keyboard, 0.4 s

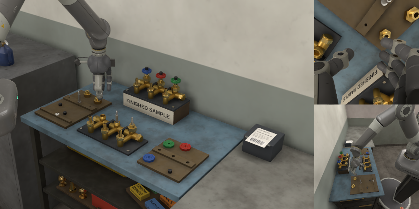R -226 814 1619, 0 100 5, 1 -5 100, 54, tips 0 -39 176, 30 37 178, 0 38 178, -30 37 178. Base. Camera 917, 1 48 88, 100 -2 0

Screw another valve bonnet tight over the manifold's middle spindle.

> a21 f26 w47 k2 q7
